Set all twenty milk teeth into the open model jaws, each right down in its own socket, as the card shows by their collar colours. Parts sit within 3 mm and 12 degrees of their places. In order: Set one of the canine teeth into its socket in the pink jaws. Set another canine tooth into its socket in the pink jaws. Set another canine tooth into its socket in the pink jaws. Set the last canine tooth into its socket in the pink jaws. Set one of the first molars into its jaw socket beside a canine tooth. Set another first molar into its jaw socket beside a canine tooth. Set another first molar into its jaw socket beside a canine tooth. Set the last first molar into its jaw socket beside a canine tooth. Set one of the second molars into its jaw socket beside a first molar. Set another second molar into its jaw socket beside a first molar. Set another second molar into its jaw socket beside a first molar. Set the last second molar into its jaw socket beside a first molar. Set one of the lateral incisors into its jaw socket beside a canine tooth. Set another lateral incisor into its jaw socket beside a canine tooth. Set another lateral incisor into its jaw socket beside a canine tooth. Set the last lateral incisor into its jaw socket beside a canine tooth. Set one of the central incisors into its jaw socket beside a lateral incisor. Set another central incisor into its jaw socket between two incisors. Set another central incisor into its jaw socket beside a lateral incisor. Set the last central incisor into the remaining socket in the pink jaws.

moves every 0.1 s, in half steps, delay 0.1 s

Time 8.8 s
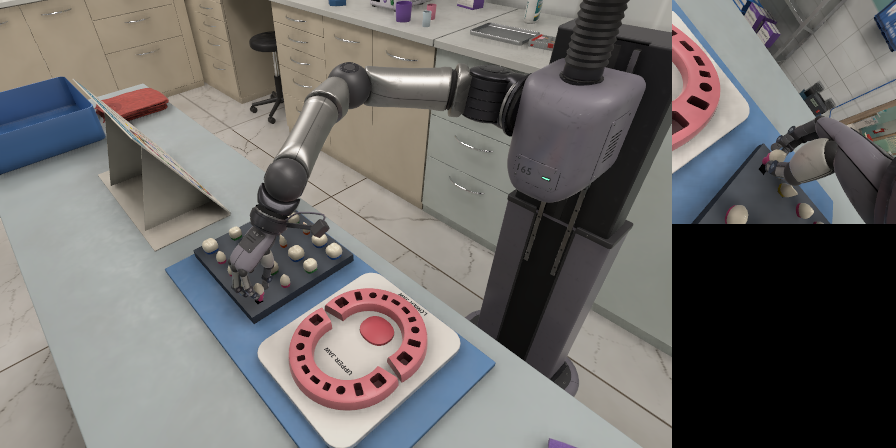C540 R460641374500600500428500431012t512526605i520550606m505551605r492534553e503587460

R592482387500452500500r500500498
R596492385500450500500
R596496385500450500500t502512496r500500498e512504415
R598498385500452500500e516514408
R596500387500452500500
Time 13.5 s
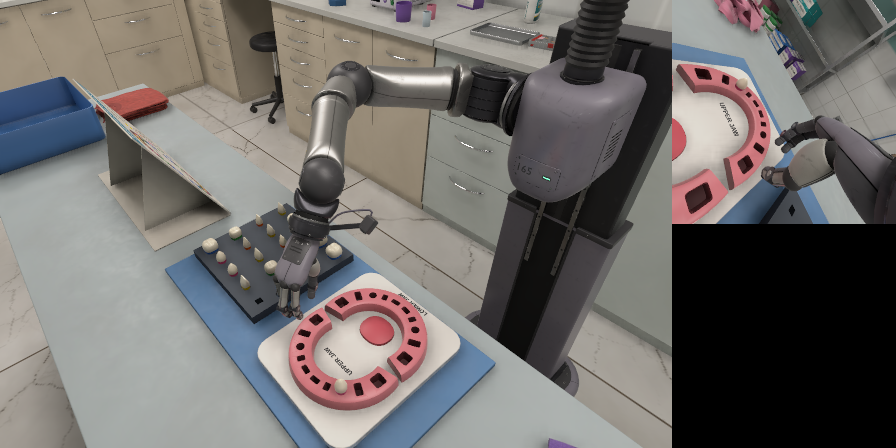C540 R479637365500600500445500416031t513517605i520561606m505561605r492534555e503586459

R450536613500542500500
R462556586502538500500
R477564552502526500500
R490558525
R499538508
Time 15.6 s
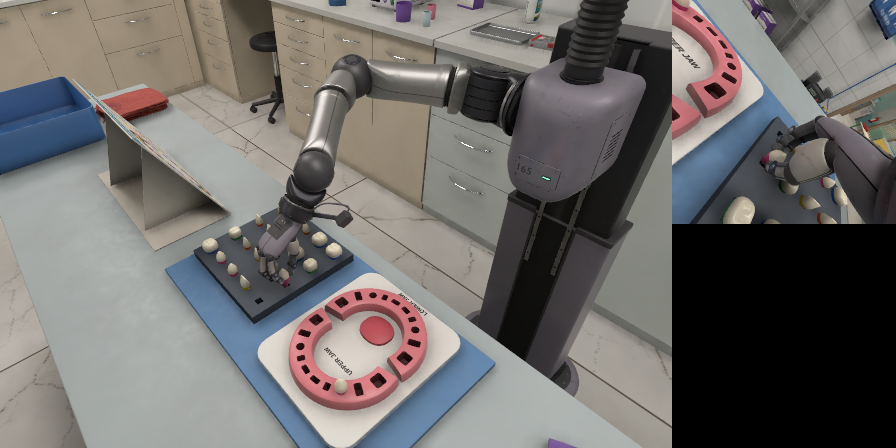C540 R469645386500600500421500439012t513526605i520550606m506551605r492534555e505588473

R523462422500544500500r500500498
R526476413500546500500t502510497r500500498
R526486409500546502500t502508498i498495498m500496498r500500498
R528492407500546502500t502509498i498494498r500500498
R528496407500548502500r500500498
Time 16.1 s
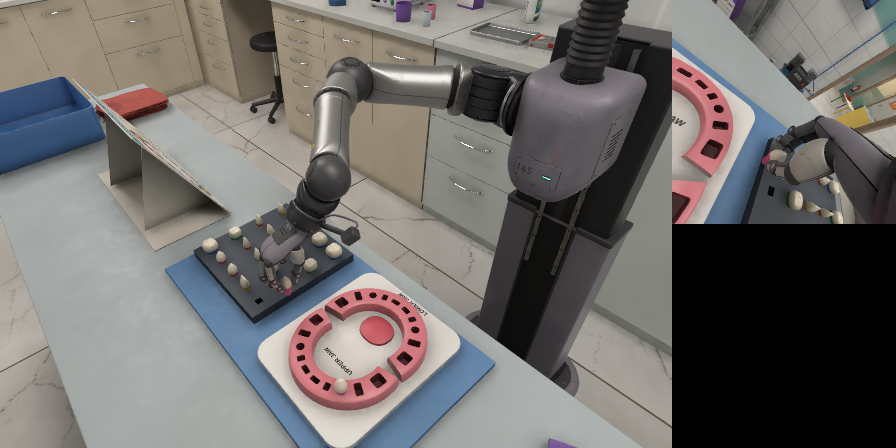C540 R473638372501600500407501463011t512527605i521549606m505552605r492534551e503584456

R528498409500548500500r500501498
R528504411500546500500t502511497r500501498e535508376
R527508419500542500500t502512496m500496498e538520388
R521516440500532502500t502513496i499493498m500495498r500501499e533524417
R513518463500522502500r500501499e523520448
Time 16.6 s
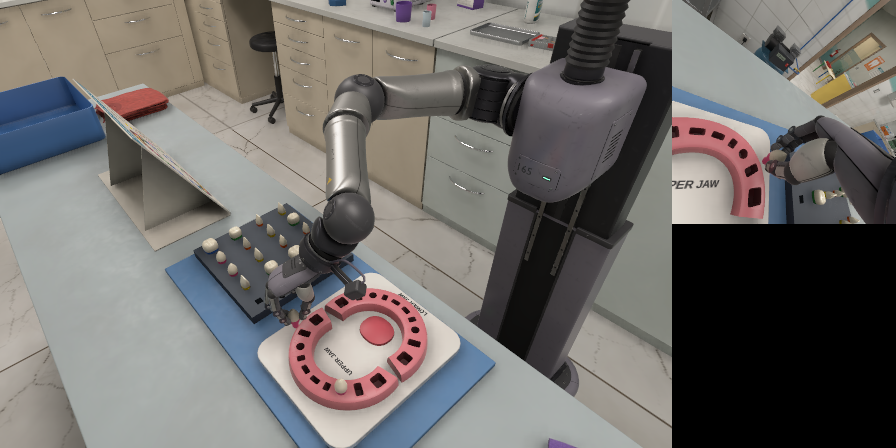C540 R477638354501600501400501494011t513527605i520550606m505551605r492535548e508584431

R507516483i498492497e514508473
Re507502489
hold
hold
hold
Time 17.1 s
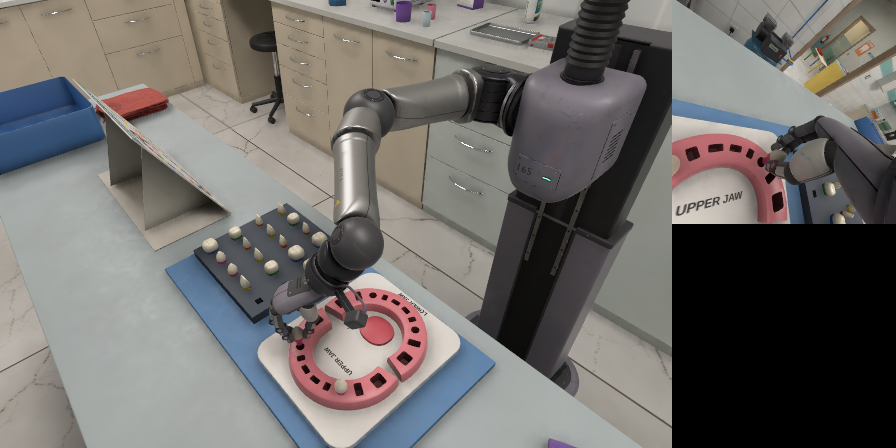C540 R478641350500600501400500504011t513527605i520550606m505552605r492536547e511586424

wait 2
R504500500
R504504500
R504508500
R502512500
R502512500
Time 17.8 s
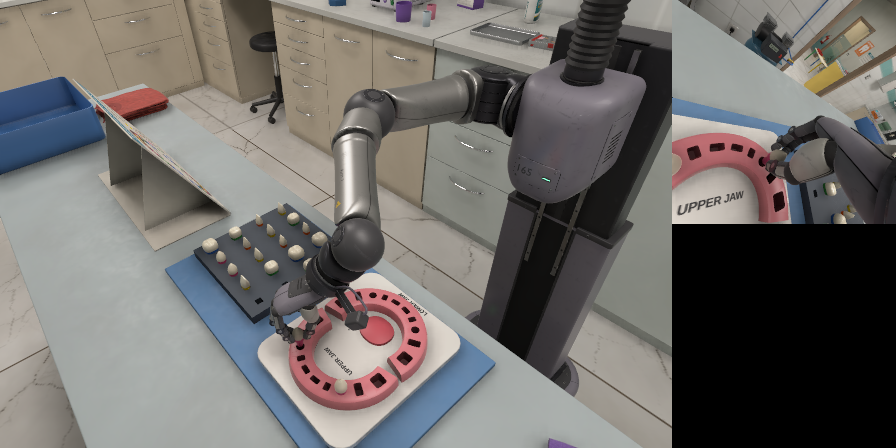C540 R479641350500600501400500504011t513527605i520550606m505552605r492536547e511587424

R502514500
R502514500
R502514500
R502514500
R502514502
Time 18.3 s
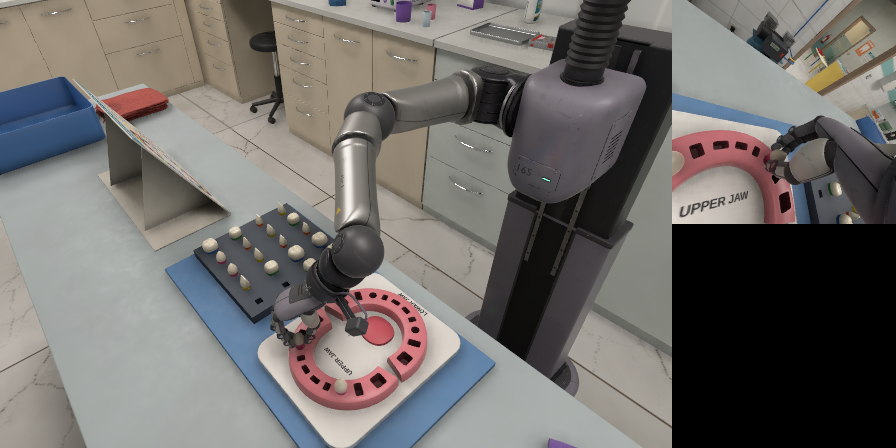C540 R478644350500600501400500504011t513527605i520550606m505552605r492536547e511588424

R502514502
hold
hold
hold
R502498500t501509497i499494498m500496498
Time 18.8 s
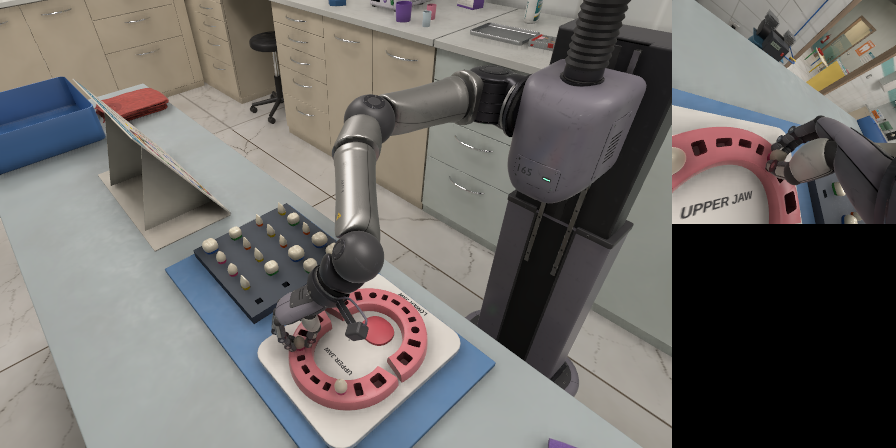C540 R478647350500600501400500504011t513527605i520550606m505551605r492536547e511589423

R502496500t500503499i500498499m500499499
Rt500499500i500501500m500501500
R502492500t500498500i500502500m500502500
R504480500t500497500i499503500m500503500
R500466504498498500500t500496500i500504500m500504500
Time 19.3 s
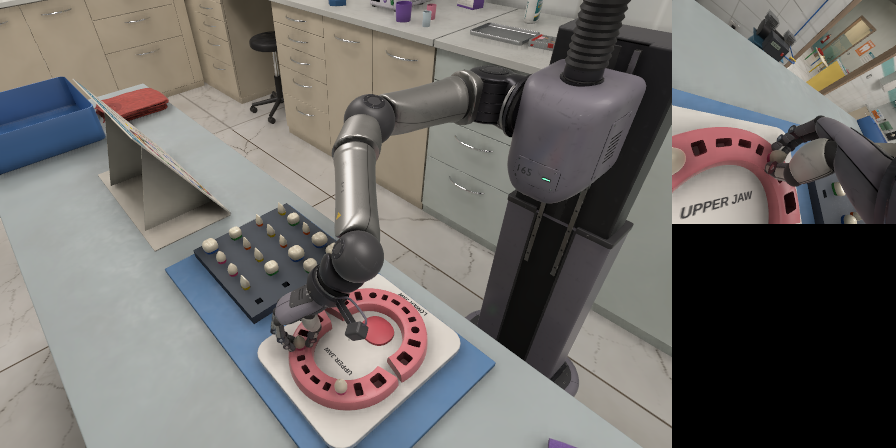C540 R478646350500600501400500504015t512524605i520551606m505553605r492536547e511589423

R482458526498488500500t500493500i500510500m500508501r500499504e481482538
R461460552500476500500r500498505e469482575
R439472580500464500500m500504500r500498506e459488606
R425482597500456500500i500502500r500499504e459496626
R417492608500452500500r500500503
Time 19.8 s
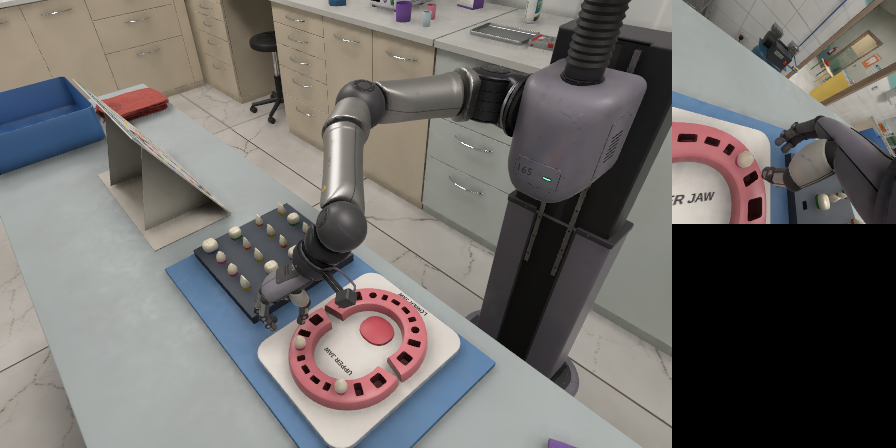C540 R472640357500600500400500491031t512517605i520561606m505561605r492534553e507586432

R416496610500452500500r500500502
R414498612500452500500
R414498612498452500500e497512619
R414502612498452500500e501518604
R417510608498452502500e506524592
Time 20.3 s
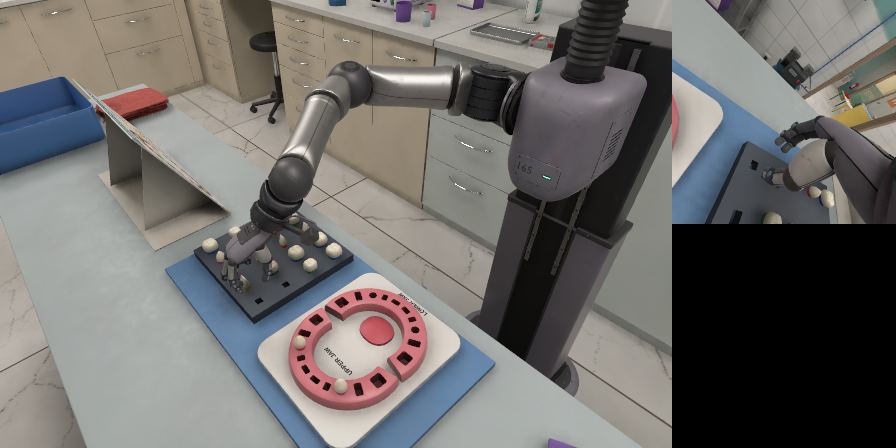C540 R455640379501600500409501459032t512517605i520561606m505561605r492534555e503586457

R428528593500456502500e506524564
R444544573500462502500e506530546
R466550545
R482546524500486500500
R495530509
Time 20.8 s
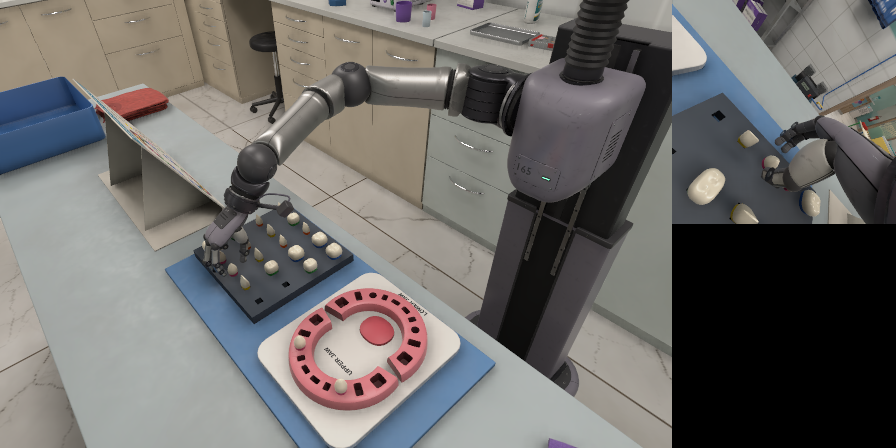C540 R443646395500600500422500437032t512517605i520561606m505561605r492534555e504591470

hold
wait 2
R502500500
hold
Rt500505500i500494500m500496500
R502500500t500506500m500495500
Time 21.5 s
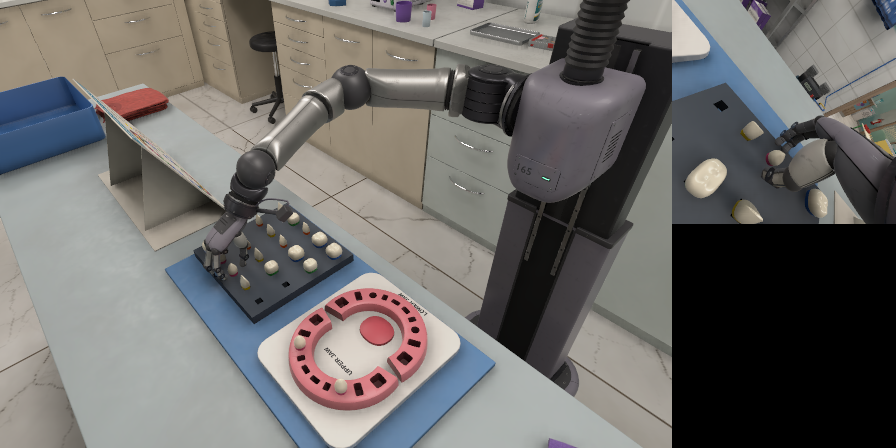C540 R442650396501600500423500436032t512517605i520561606m505561605r492534555e504593470

R500502500i500493500m500495500
Rt500505500i500493500m500495500
Rt500505500i500493500m500495500
Ri500493500m500495500
R504496500t500501500i500498499m500495500
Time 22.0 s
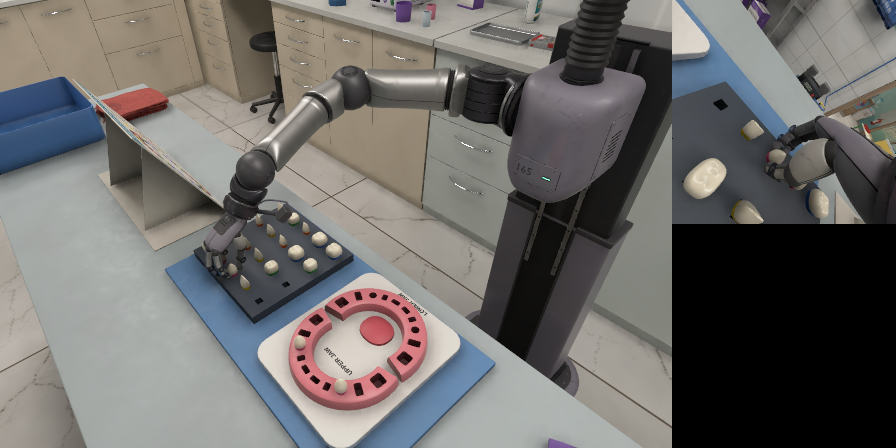C540 R442650396501600500423500436016t512524605i520552606m505554605r492534555e504593470

R504486500m500495500
R506472497500502500500t501505499i499495499m500499500
R515450493500506502500t501511497i499493498m500499498r500500499
R533434485500512502500t501512497m500498498r500500497
R566434470500518500500i499494498m500497498
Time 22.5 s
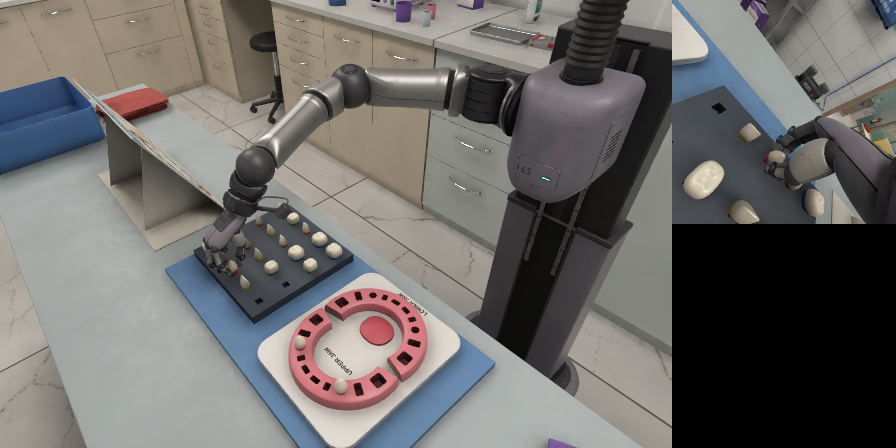C540 R443647395501600500423500437013t512525605i520549606m505551606r492534555e504592471

R595446457500524500500
R618464445500528500500r500500498e499482492
R627480440500532500500t502511497i498493498m500495498r500500498
R633490438500532500500t503512497r500500498
R633496438500532500500t503513496i498492498r500500498
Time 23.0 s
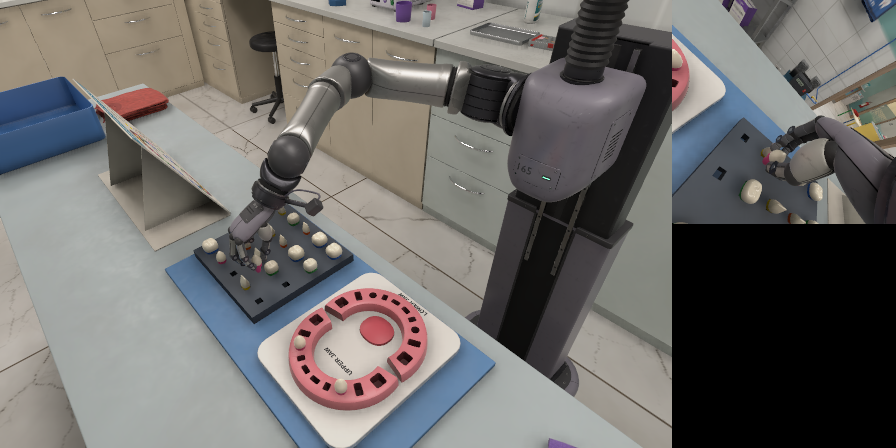C540 R460638387500600500414500449011t512526605i521549606m505551605r492534551e504587471

R633498440500532500500r500501498
R633498440500532500500i498492497r500501498e497486422
R635498439500532500500e500488410
R635498439500532500500e505492397
R635498439500532500500r500501499e510492391
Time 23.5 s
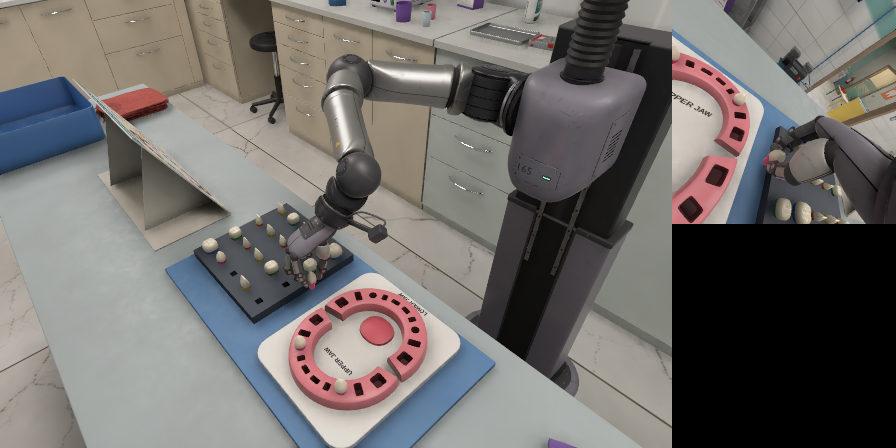C540 R485637375500600500405500469011t512526605i520549606m505551605r492535548e503584458

R635500439500532500500e519496380
R635500439500532500500e529496375
R633498440500532500500e541486374
R623502443500528500500e551470381
R608508450500524500500e557464394
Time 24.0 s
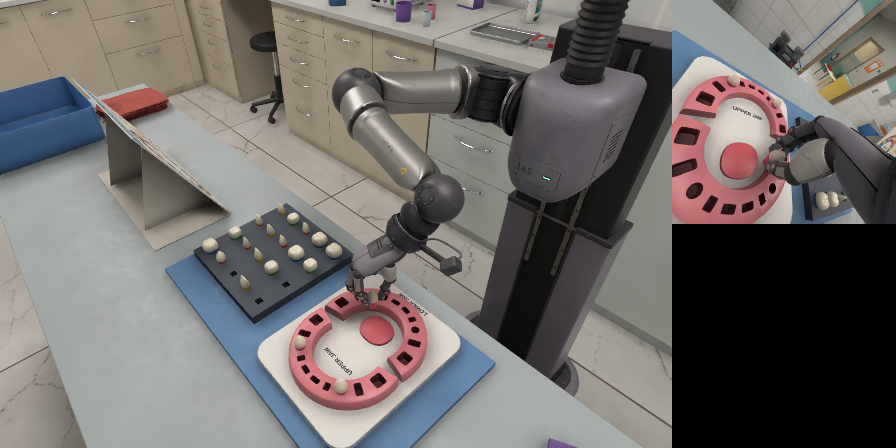C540 R511637363500600500400500491011t512526605i520549606m505551605r492536547e507582435

R577516465500518500500e545474424
R547520482500512500500
R521516492
hold
hold
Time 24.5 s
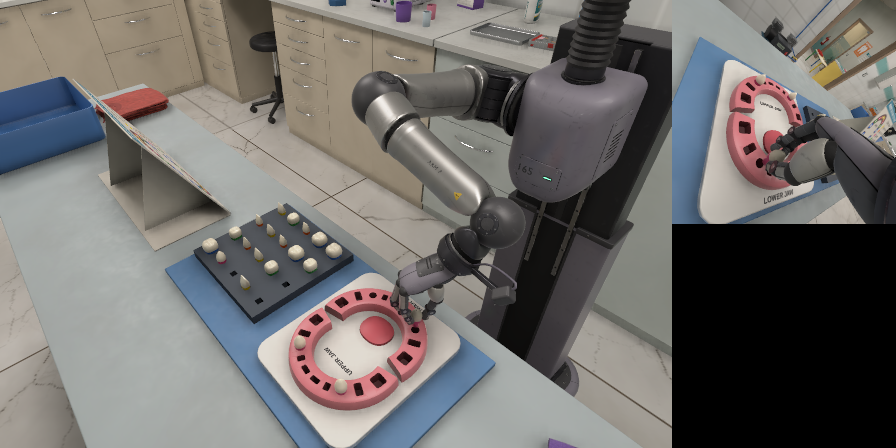C540 R526640356500600500400500503011t512526605i520549606m505551605r492536547e515578420

hold
hold
R500500502498500498500
R500502502494500497500
R498506502492500497500
R500510502
